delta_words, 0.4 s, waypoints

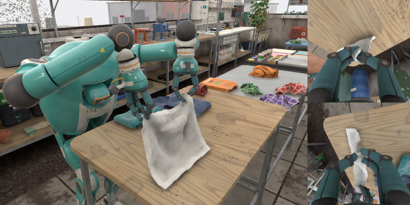R -31 300 604, 24 97 0, -68 17 71, 1, tips 0 -9 144, 12 10 146, -12 9 146. L 112 303 745, 1 98 -18, 100 1 10, 0, tips 0 5 142, 12 -5 145, -12 -8 145. Base. Camera 1317, 0 39 92, 100 1 0

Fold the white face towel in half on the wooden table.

R left 3 up 6 away 4 tipaway 0 close 1t500509496i500493498m500494497 L right 1 up 6 away 5 tipaway 1 ccw 1t500483491i500513493m500516492 B500500500
